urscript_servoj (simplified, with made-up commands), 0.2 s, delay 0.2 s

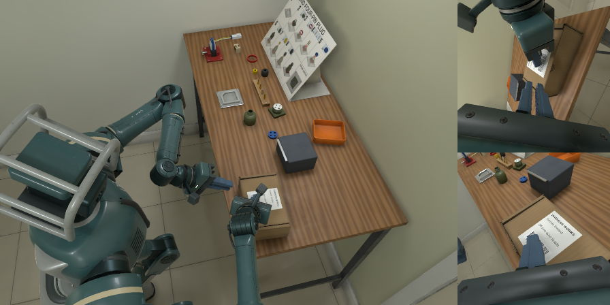R joints 80 38 -79 114 -115 51 26, 495 4 900, 45 62 -64, 81 -59 -1, 0. L joints 92 30 -84 141 -142 100 3, 415 48 955, 84 -16 -52, -51 9 -85, 8. Torso joints 260. Base. Camera 240 -480 1867, 19 57 -80, 95 -32 0
right: servoj([1.3963, 0.6708, -1.3726, 1.9847, -2.0001, 0.8927, 0.4550])
right: rq_move(255)
left: servoj([1.6010, 0.5282, -1.4699, 2.4533, -2.4852, 1.7475, 0.0497])
left: rq_move(236)
set_torso([0.260])
set_base([0.000, 0.000, 0.0000])

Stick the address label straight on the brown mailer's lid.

right: servoj([1.3701, 0.6722, -1.3832, 1.9886, -2.0324, 0.8772, 0.4621])
left: servoj([1.6002, 0.5290, -1.4707, 2.4514, -2.4861, 1.7451, 0.0485])
left: rq_move(234)
set_base([0.000, 0.000, 0.0002])
